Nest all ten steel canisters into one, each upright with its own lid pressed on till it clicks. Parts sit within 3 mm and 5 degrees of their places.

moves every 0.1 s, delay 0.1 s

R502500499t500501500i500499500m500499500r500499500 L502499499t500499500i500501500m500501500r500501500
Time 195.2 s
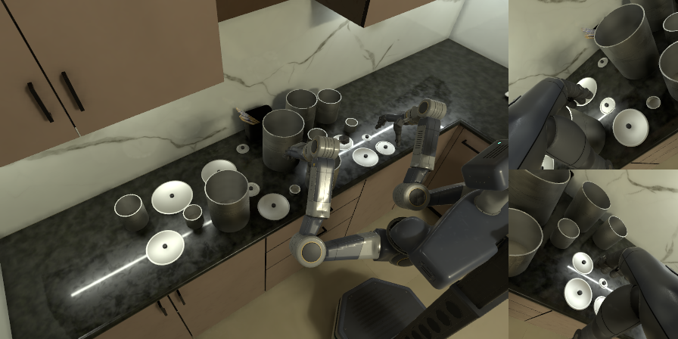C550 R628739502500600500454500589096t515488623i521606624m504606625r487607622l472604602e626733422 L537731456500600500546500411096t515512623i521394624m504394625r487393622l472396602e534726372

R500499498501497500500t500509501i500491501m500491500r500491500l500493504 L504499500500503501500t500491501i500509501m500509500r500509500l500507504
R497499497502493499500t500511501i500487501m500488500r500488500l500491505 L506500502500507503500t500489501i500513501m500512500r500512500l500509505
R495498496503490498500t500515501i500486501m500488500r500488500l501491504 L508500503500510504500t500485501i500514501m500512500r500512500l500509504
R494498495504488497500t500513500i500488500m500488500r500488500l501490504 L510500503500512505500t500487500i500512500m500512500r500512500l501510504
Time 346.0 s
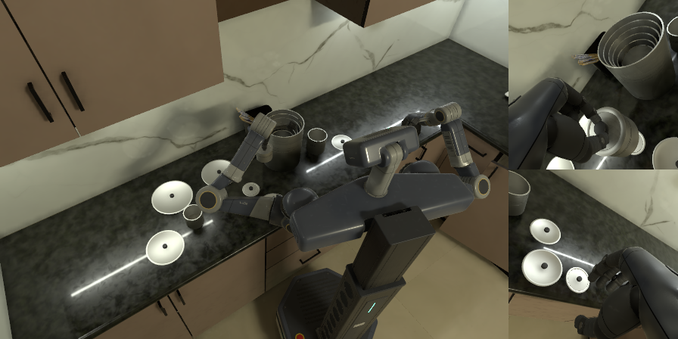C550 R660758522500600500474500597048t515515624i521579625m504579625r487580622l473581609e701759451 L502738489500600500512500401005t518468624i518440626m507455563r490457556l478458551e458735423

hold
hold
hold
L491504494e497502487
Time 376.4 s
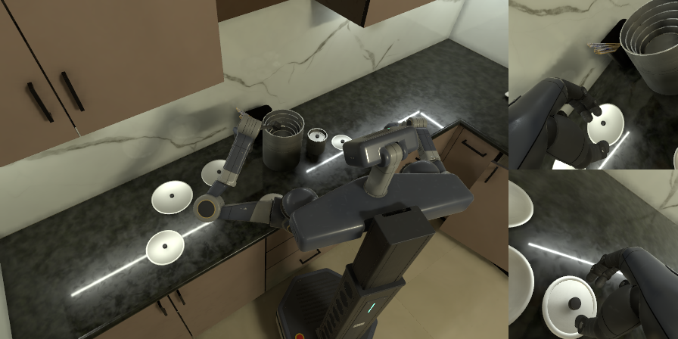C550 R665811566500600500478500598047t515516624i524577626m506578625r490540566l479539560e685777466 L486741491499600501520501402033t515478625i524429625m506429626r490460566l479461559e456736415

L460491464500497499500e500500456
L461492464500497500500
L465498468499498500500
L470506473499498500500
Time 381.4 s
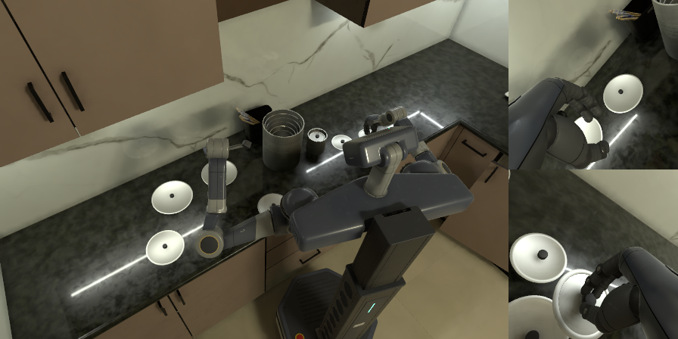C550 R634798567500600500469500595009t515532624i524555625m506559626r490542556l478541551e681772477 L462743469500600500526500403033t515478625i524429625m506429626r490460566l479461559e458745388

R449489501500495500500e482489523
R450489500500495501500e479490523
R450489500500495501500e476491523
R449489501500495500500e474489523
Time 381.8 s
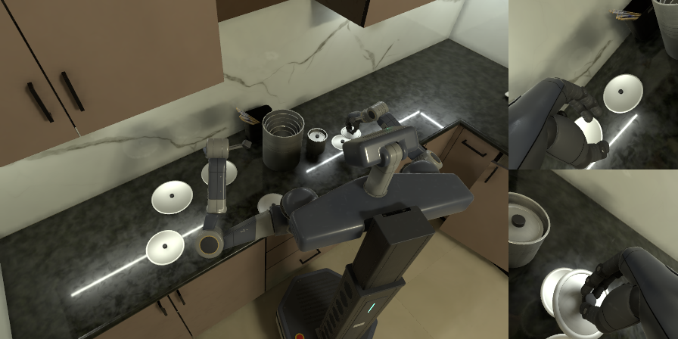C550 R611794568500600500461500592009t515532624i524555625m506559626r490542556l478541551e672768487 L462743469500600500526500403033t515478625i524429625m506429626r490460566l479461559e458745388

R449489501500495500500e472488522
R450489500501495501500e470488520
R450489500501495501500e468488519
R454494500500494500500e468490516
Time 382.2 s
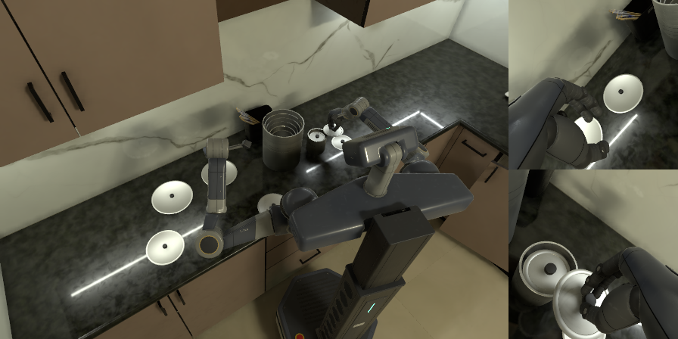C550 R588789568500600500454500589009t515532624i524555625m506559626r490542556l478541551e660763496 L462743469500600500526500403033t515478625i524429625m506429626r490460566l479461559e458745388

R461502500500494500500e471495511
R473509500501495501500e481500505
R488514500
R498511499500499500500
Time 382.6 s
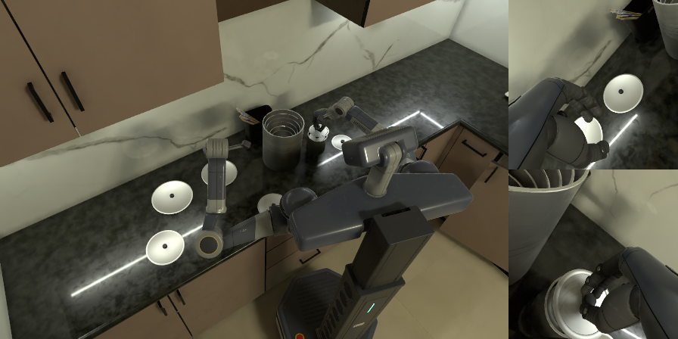C550 R572791569500600500447500585009t515532624i524555625m506559626r490542556l478541551e649760501 L462743469500600500526500403033t515478625i524429625m506429626r490460566l479461559e458745388

R501505499
hold
hold
hold
hold
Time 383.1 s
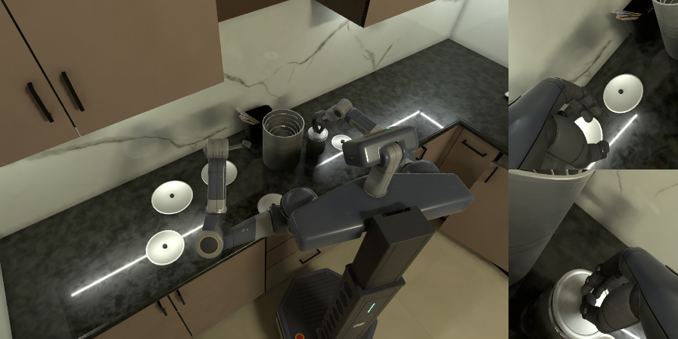C550 R572794569500600500447500585009t515532624i524555625m506559626r490542556l478541551e648761501 L462743469500600500526500403033t515478625i524429625m506429626r490460566l479461559e458745388

hold
R502499499
hold
R502499499
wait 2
R501505499
R500512499t500517495m500489495r500501499
R500513499
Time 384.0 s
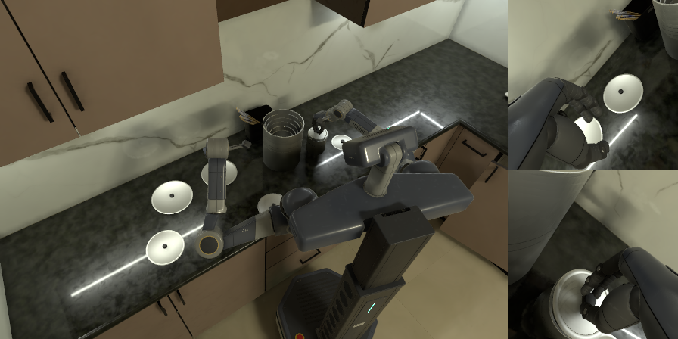C550 R573795569500600500447500585009t515532624i524555625m506559626r490542556l478541551e648762501 L462743469500600500526500403033t515478625i524429625m506429626r490460566l479461559e458745388

R501511499
R501510499
R502512498
R502512499
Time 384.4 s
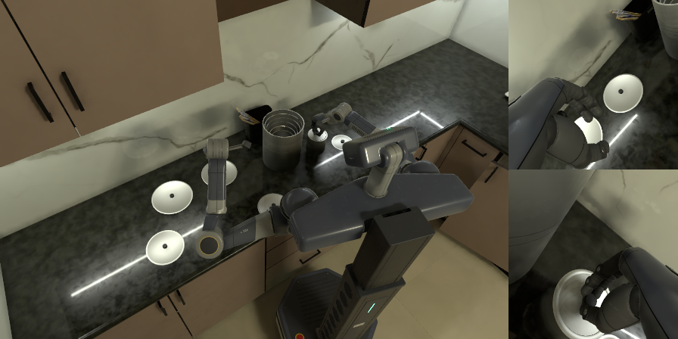C550 R572798569500600501447499585009t515532624i524554625m506558625r490543556l478541551e648764500 L462743469500600500526500403033t515478625i524429625m506429626r490460566l479461559e458745388

R502510499t502519494m499491496
R502505499
R502500499
R502499499
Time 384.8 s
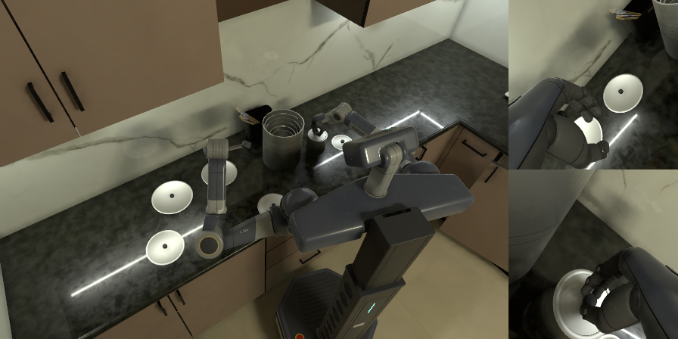C550 R572798569500600500447500585009t515532624i524554625m506558625r490543556l478541551e648764500 L462743469500600500526500403033t515478625i524429625m506429626r490460566l479461559e458745388

hold
hold
R502489499
R501477499
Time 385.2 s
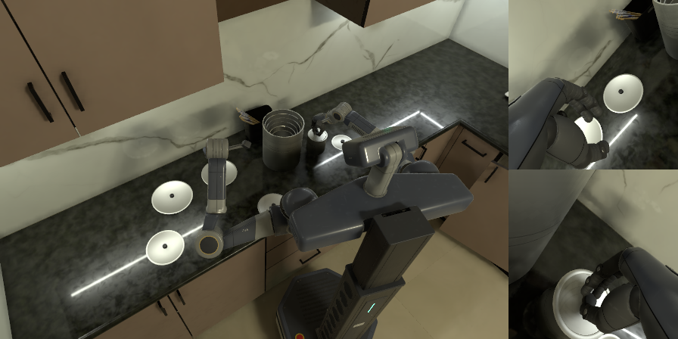C550 R572798568500600500447501585009t515532624i524554625m506559625r490543556l478541551e648764500 L462743469500600500526500403033t515478625i524429625m506429626r490460566l479461559e458745388

R500462499e499479508
R500452498
R501444498
R501442499
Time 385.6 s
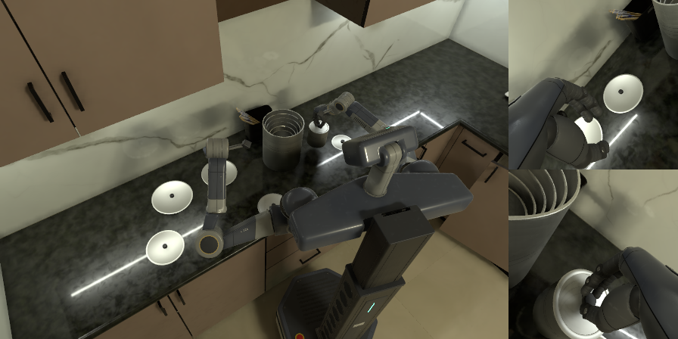C550 R572781569500600500447500585009t515532624i524554625m506559625r490543556l478541551e648757503 L462743469500600500526500403033t515478625i524429625m506429626r490460566l479461559e458745388

R500443499e493467507
R499444499e490466506
R498443498e487464505
R496443497e484462503
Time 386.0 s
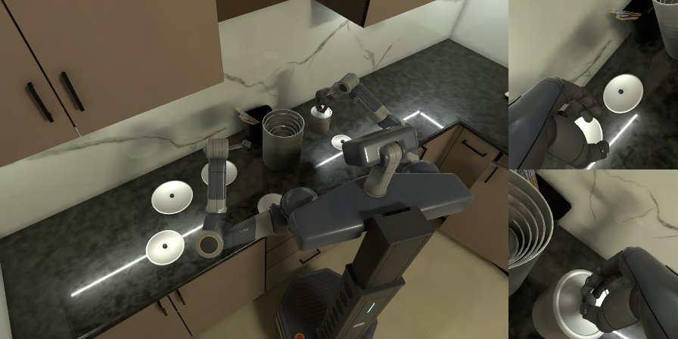C550 R572757569500600500447500585009t515532624i524554625m506559625r490543556l478541551e644743506 L462743469500600500526500403033t515478625i524429625m506429626r490460566l479461559e458745388

R492444495e480463501
R488445494500499500500e476465498
R481449492500497500500e470464496
R473454489500496500500e465465493
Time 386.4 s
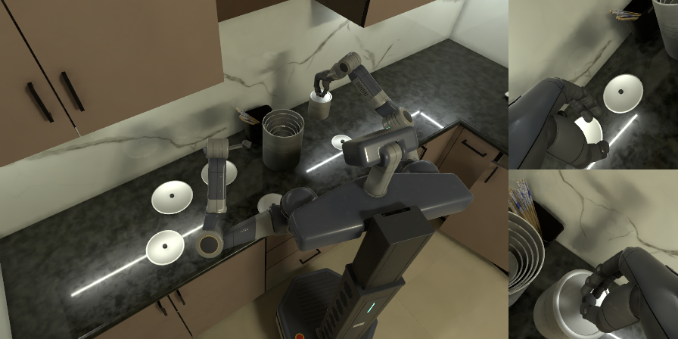C550 R567733567500600500445500584009t515532624i524554625m506559625r490543556l478541551e636727507 L462743469500600500526500403033t515478625i524429625m506429626r490460566l479461559e458745388

R465462486501495500500e463470490
R458472483501495500500t501517494i498491496m500490495e459475488
R454485482500495500500e458484487
R453497482500495500500e460492487
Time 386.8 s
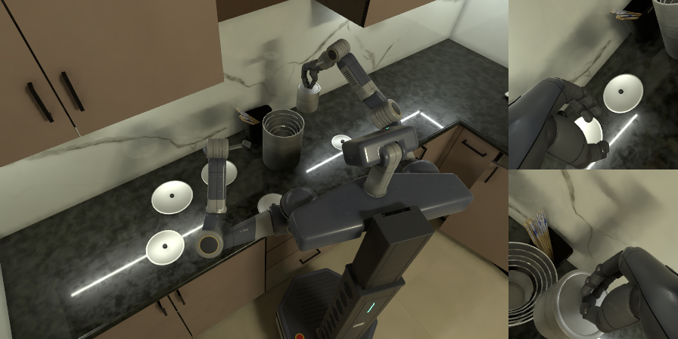C550 R550719561500600500439500579009t515532624i524554625m506559625r490543556l478541551e620713503 L462743469500600500526500403033t515478625i524429625m506429626r490460566l479461559e458745388

R454511483501495500500e467502489
R458521483501496500500e473510493
R470533487501497500500e489521501
R483543492e503530508
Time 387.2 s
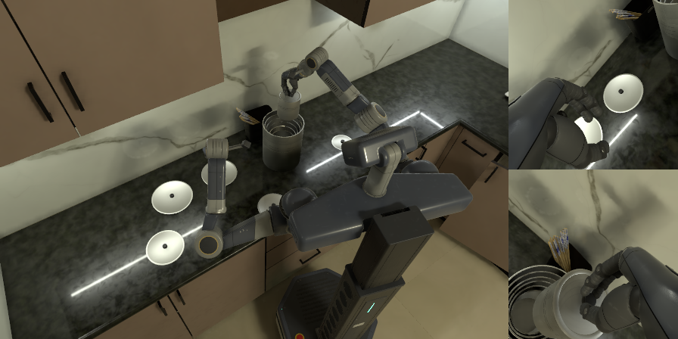C550 R529726554501600500434500575009t515532624i524553625m506559625r490543556l478541551e605713499 L462743469500600500526500403033t515478625i524429625m506429626r490460566l479461559e458745388

R494549497500499501500e510535511
R500549498e514535510
R502543498e511529507
R502534498
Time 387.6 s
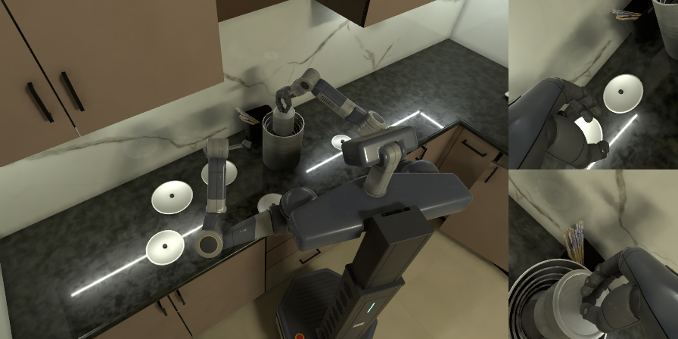C550 R526749553500600500433500574009t515532624i524553625m506559625r490543556l478541551e609728503 L462743470500600500526500403033t515478625i524429625m506429626r490460566l479461559e458745388

R502522498
R501513498
R502505499
hold
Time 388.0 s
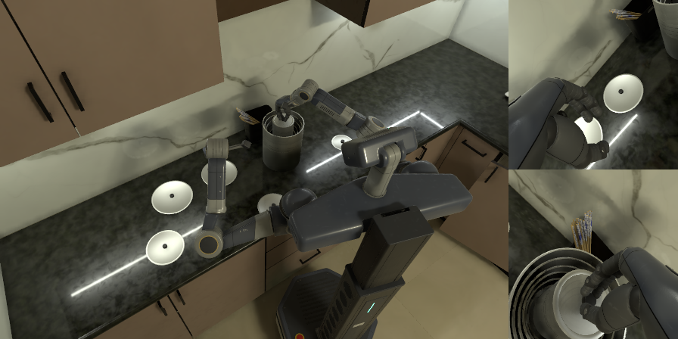C550 R526759552500600500433500574009t515532624i524553625m506559625r490543556l478541551e612736504 L462743469500600500526500403033t515478625i524429625m506429626r490460566l479461559e458745388

hold
hold
hold
hold
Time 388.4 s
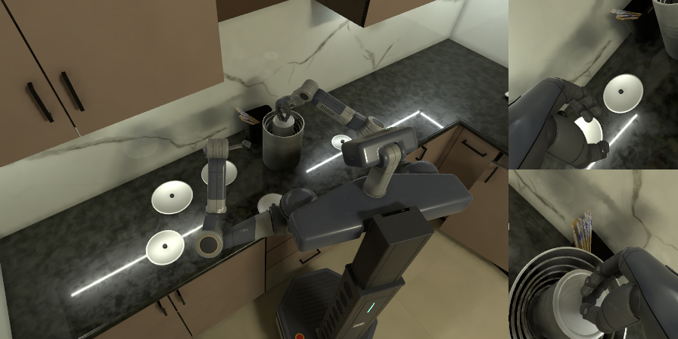C550 R526759553500600500433500574009t515532624i524553625m506559625r490543556l478541551e612736504 L462743469500600500526500403033t515478625i524429625m506429626r490460566l479461559e458745388

hold
hold
hold
R501499498
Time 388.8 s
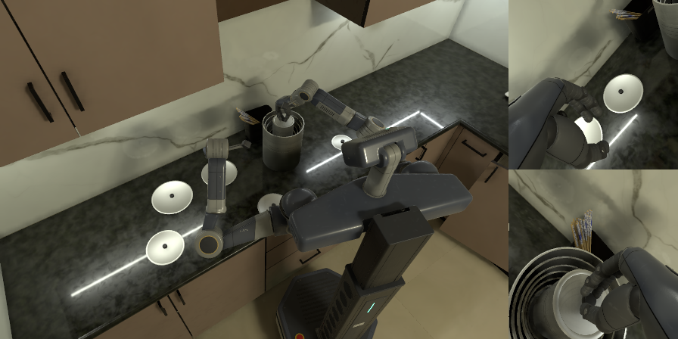C550 R526759553500600500433500574009t515532624i524553625m506559625r490543556l478541551e612736504 L462743469500600500526500403033t515478625i524429625m506429626r490460566l479461559e458745388

R501502498i497492497m500489494
R501508498
R502513499
R502517499
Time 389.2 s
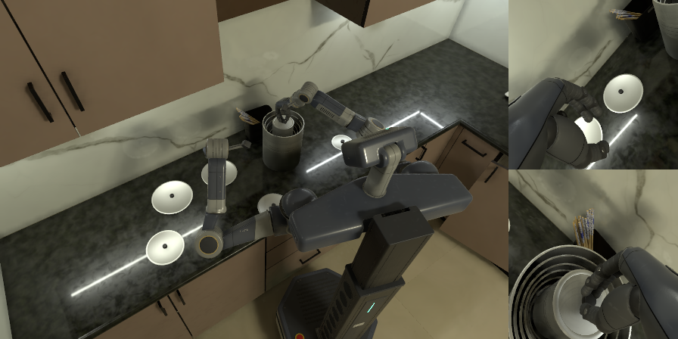C550 R526762552500600500433500574009t515532624i523554625m507559625r490543556l478541551e612738505 L462743469500600500526500403033t515478625i524429625m506429626r490460566l479461559e458745388

R502520498
R502528497501500500500
R502535497e506519499
R502537498501500501500e508520498
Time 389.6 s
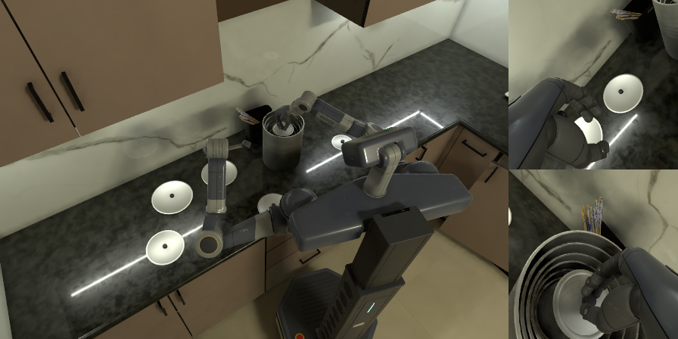C550 R526774552500600501433499574009t514532624i523554625m507559625r490543556l478541551e614745505 L462743469500600500526500403033t515478625i524429625m506429626r490460566l479461559e458745388

R502535498e505518498
R502527498
R501518499
R501511499
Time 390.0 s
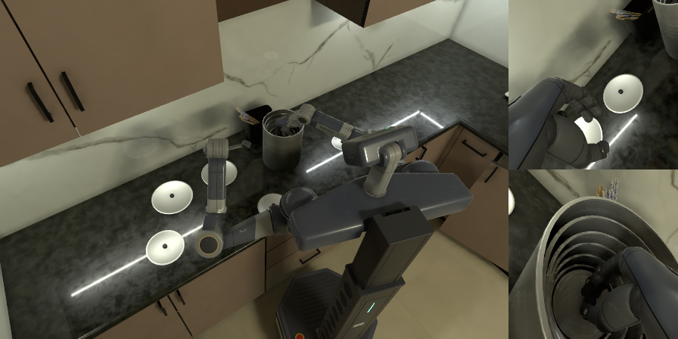C550 R526789552499600501433498574009t514532624i523554625m507559625r490543556l478541551e617753504 L462743470500600500526500403033t515478625i524429625m506429626r490460566l479461559e458745388

R501507499
hold
hold
hold
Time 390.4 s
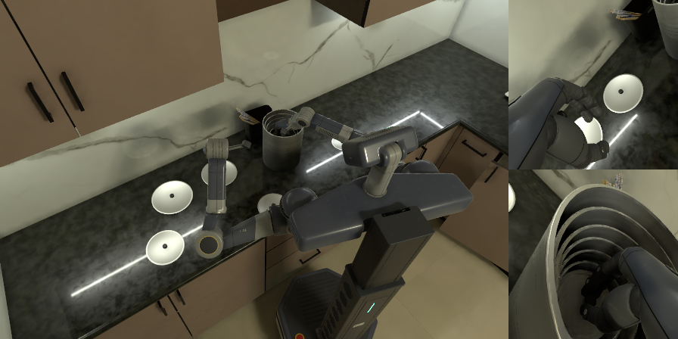C550 R526792552499600502433498574009t514532624i523553625m507559625r490543556l478541551e617755503 L462743469500600500526500403033t515478625i524429625m506429626r490460566l479461559e458745388

R502500499t501514496i499494498m499492496
Rt500505499i500498499m500497499
R502499499t500499500i500501500m500501500
R502497499t500498500i500502500m500502500
R502488499t500497500i500503500m500503500
R501476499t500496500i500504500m500504500
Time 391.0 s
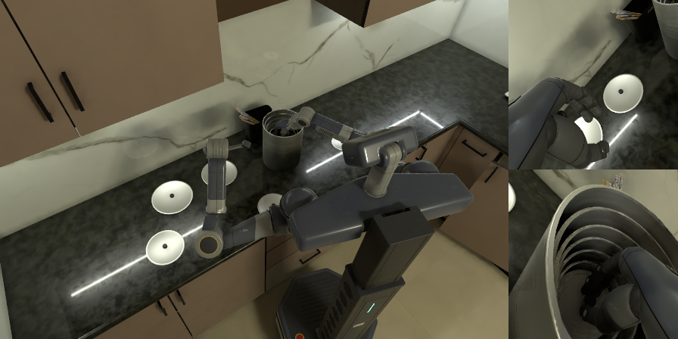C550 R526791552499600501433498574014t514530624i524556625m507561626r490543556l478541551e617755503 L462743469500600500526500403033t515478625i524429625m506429626r490460566l479461559e458745388

R501462499t500489500i499517500m500511500r500498504l500500503
R501451499t501486500i499519500m500515500r500499503l500499503e493472504
R501446499t501490500i500517500r500498507l501498506
R503446499r500499504l500499503
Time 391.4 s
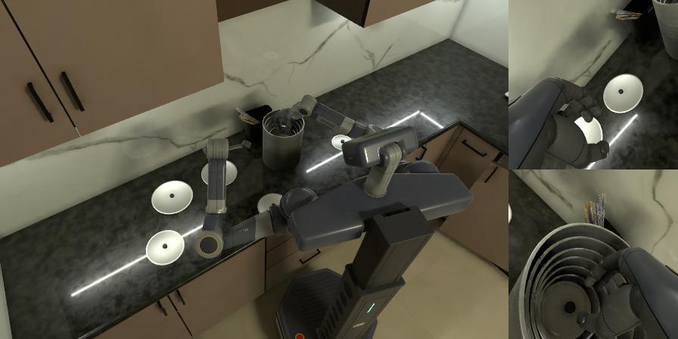C550 R526773552499600502433498574039t515518624i523572625m507574625r490541559l478541554e616747505 L462743469500600500526500403033t515478625i524429625m506429626r490460566l479461559e458745388

R511451502500501500500l500500503
R522458505500502500500r500500502l500500502
R537472510500503500500r500500502e523488504
R548486513500504500500r500500502e532496506
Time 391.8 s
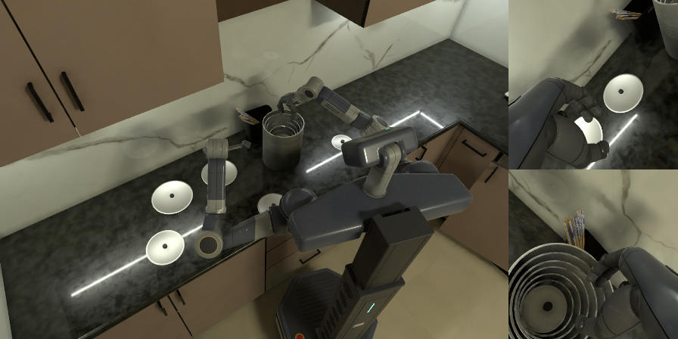C550 R532753554499600502434498575047t515516624i524577625m507578625r490540563l478540558e616736505 L462743469500600500526500403033t515478625i524429625m506429626r490460566l479461559e458745388

R553494515500505500500r500500502l501500501e537503504
R552498515499505500500r500500502e535505502
R550506514499504500500e534510500 Le500499501
R549515513500504500500l500499501e534516498
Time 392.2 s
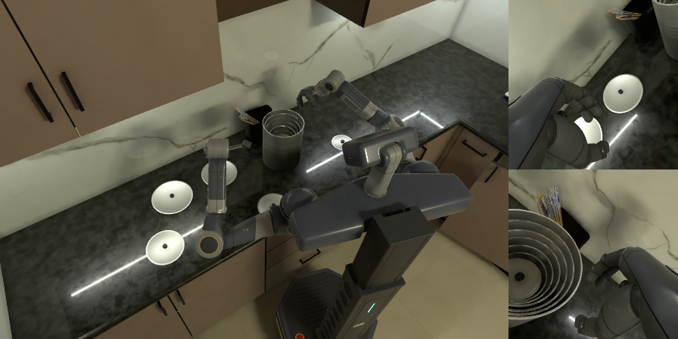C550 R555751561499600502440498580047t515516624i524577625m507578625r490540565l479540559e632736507 L462743469500600500526500403033t515478625i524429625m506429626r490460566l479461559e458745388

R547525512500505500500e533520496
R544530512499506499500
R540534511499505499500
R538537510500505500500
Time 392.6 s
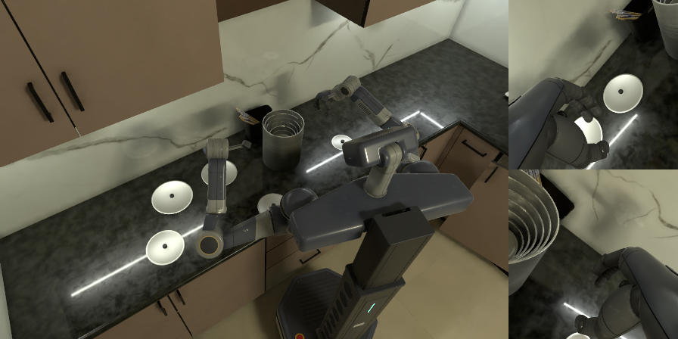C550 R575763567500600501446499584047t515516624i524577625m507578625r490540566l478539560e647745505 L462743469500600500526500403033t515478625i524429625m506429626r490460566l479461559e458745388

R536539510500505500500
R534540509500505500500e520524487
R532541508500505500500e518523486
R531543508500504500500e515522486
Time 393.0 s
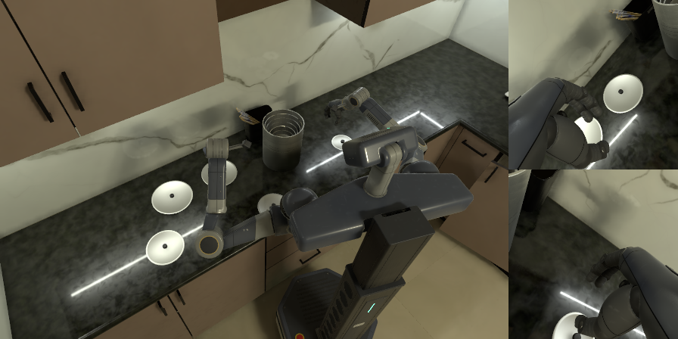C550 R590781571500600501453499588047t515516624i524577625m507578625r490540566l478539560e657756500 L462743469500600500526500403033t515478625i524429625m506429626r490460566l479461559e458745388

R531544508500504500500
R530543508500504500500
R528541507500504500500
R526537506500504500500
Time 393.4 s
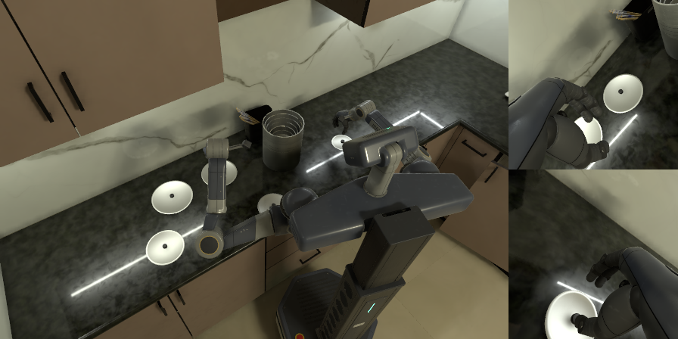C550 R603800575500600500458500591047t515516624i524577625m507578625r490540566l478539560e663766493 L462743469500600500526500403033t515478625i524429625m506429626r490460566l479461559e458745388

R519527505500503500500
R512516503500502500500
R506507501
hold
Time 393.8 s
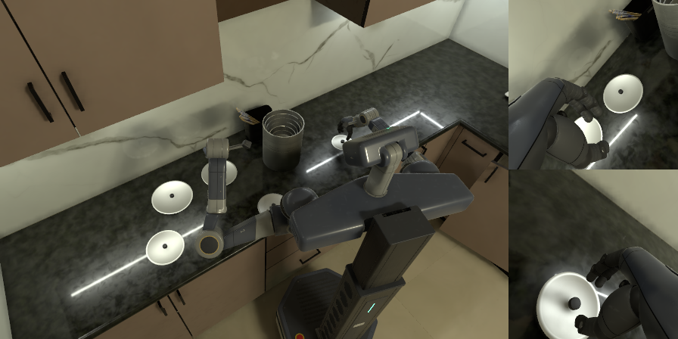C550 R611811577500600500462500593047t515516624i524577625m507578625r490540566l478539560e664772489 L462743469500600500526500403033t515478625i524429625m506429626r490460566l479461559e458745388

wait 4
R500499499
hold
hold
hold
R501508499t500505500i500495500m500495500e500500500
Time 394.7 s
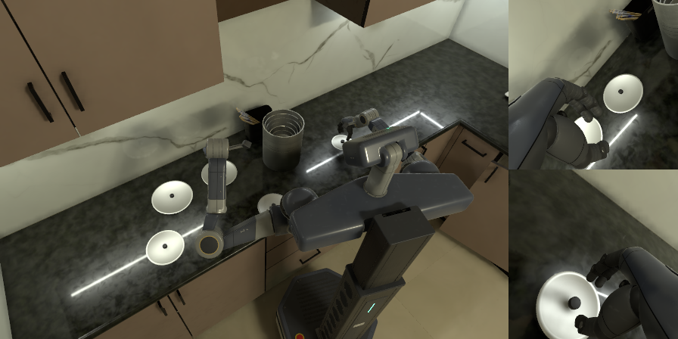C550 R610811577500600500462500593047t515516624i524577625m507578625r490540566l478539560e664772489 L462743469500600500526500403033t515478625i524429625m506429626r490460566l479461559e458745388

R501516499e500503498
R501519499t500505500i500495500m500495500
R501518499t500504500i500495500m500495500
R500514499t500504500i500495500m500495500
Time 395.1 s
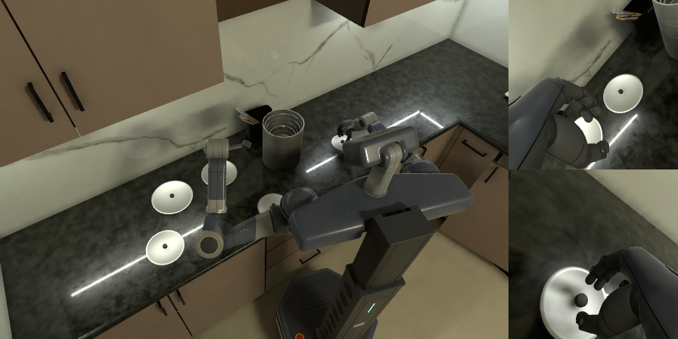C550 R611818578500600500462500593037t515521624i524572625m507573625r490540566l478539560e664774488 L462743469500600500526500403033t515478625i524429625m506429626r490460566l479461559e458745388

R500509499t500504500i500495500m500495500
R500504499t500504500i500495500m500495500
Rt500505500i500495500m500495500
R501500499t500505500i500495500m500495500
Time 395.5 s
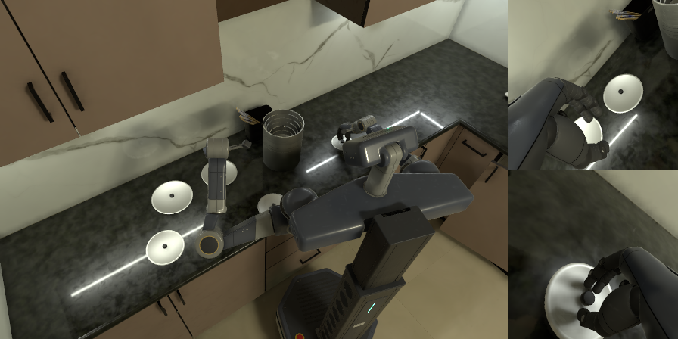C550 R610821578500600500462500593026t515525625i524566625m507566625r490540566l478539560e663776488 L462743469500600500526500403033t515478625i524429625m506429626r490460566l479461559e458745388

Rt500505500i500495500m500494500
Rt500505500i500495500m500494500
Rt500505500i500495500m500494500
Rt500505500i500495500m500494500
